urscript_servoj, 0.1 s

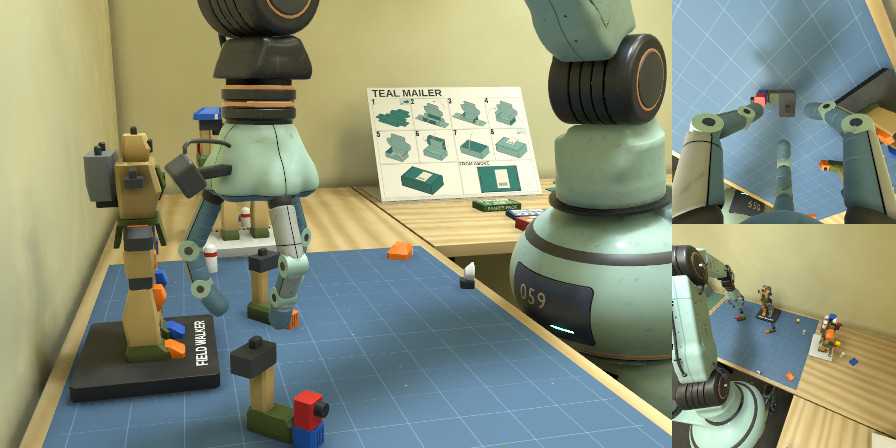R joints -15 32 86 -2 51 102, 530 145 906, 3 2 -100, 6 -100 -2, 54, tips 0 -35 147, 30 17 147, -30 17 147. Torso joints 236. Base. Camera 719 646 1099, -45 -86 -23, -89 46 0
servoj([-0.2541, 0.5608, 1.4945, -0.0323, 0.8937, 1.7842])
rq_move(158)
set_thumb([0.000, -0.035, 0.147])
set_index([0.030, 0.017, 0.147])
set_middle([-0.030, 0.017, 0.147])
set_torso([0.236])
set_base([0.000, 0.000, 0.0000])

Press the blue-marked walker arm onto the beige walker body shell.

servoj([-0.2517, 0.5676, 1.4913, -0.0350, 0.8901, 1.8020])
set_index([0.030, 0.018, 0.147])
set_middle([-0.030, 0.018, 0.147])
